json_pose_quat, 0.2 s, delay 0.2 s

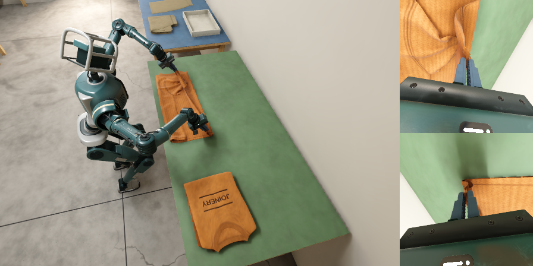R 552 -359 869, 55 -6 -83, -82 10 -56, 6. L 526 163 948, 57 -7 -82, 81 -12 58, 5. Base. Camera 168 -1114 1943, 25 55 -80, 93 -37 3
{"right": {"position": [0.552, -0.359, 0.869], "rotation": [0.194, -0.637, 0.714, -0.217], "gripper": 0.006}, "left": {"position": [0.526, 0.163, 0.948], "rotation": [0.224, 0.721, 0.624, 0.202], "gripper": 0.005}, "base": [0.000, 0.000, 0.000]}

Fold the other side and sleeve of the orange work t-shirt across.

{"right": {"position": [0.542, -0.358, 0.856], "rotation": [0.233, -0.623, 0.699, -0.262], "gripper": 0.001}, "left": {"position": [0.497, 0.166, 0.912], "rotation": [0.260, 0.710, 0.614, 0.228], "gripper": 0.000}}
